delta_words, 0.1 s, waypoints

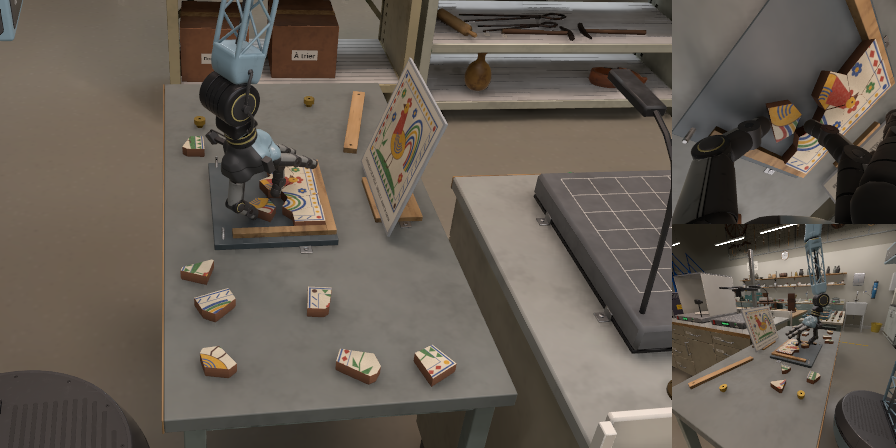R -82 961 1415, 21 95 24, 62 -32 72, 46, tips 0 -31 176, 30 126 155, 0 38 178, -30 127 155. Base. Camera 1013, 4 58 81, 100 -7 0

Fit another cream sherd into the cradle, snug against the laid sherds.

R left 1 up 3 near 4 tipaway 5 tipright 4 close 1t500500500i500499501m500500500 B500500500
